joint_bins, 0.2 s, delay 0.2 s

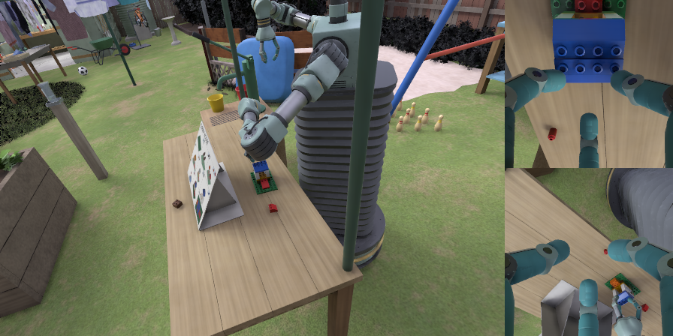R joints 101 44 -71 126 -117 135 82, 365 -190 420, 0 0 -100, -69 72 0, 39, tips 0 -28 146, 24 14 146, -24 14 146. L joints 51 53 -74 129 -154 112 93, 349 237 117, 1 0 -100, 53 85 0, 45, tips 0 30 147, 27 -16 147, -26 -15 147. Torso joints 421. Base. Camera -15 1163 802, 32 -73 -60, -95 -28 -16

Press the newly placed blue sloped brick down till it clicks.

128 128 128 128 128 128 128 70 128 128 128 128 128 128 128 128 128 128 128 128 128 128 128 128 74 128 128 128 128 128 128 128 128 128 128 128 128 128
